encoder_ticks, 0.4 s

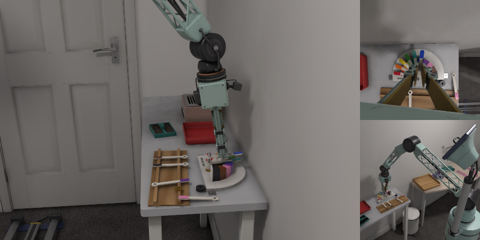R joints -15 57 86 -6 30 29, 942 218 88, 15 -2 -99, -16 -99 0, 10. Torso joints 220. Base. Camera 723 -995 649, 6 93 -35, 100 -8 -2
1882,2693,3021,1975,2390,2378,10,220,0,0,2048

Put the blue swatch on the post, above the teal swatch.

1889,2720,2975,2019,2450,2332,8,220,0,0,2048
